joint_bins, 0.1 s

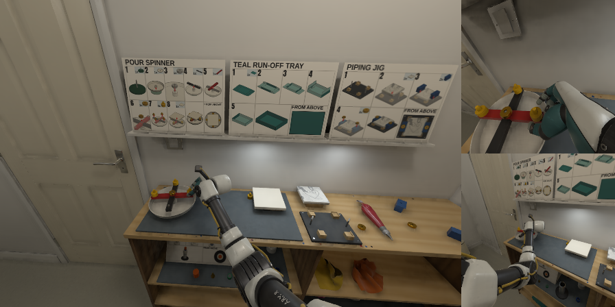R joints 39 15 76 21 -56 52, 707 -310 104, 48 56 -67, 76 -65 1, 26, tips 14 19 124, 15 75 126, 6 45 69, -10 41 60, -22 39 55. Torso joints 345. Base. Head -38 24. Camera 85 -60 618, 71 -56 -44, -61 -79 2

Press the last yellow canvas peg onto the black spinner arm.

128 128 127 128 128 128 67 128 128 128 128 128 128 128 128 129 128 128 128 129 128 129 128 128 128 128 128 128
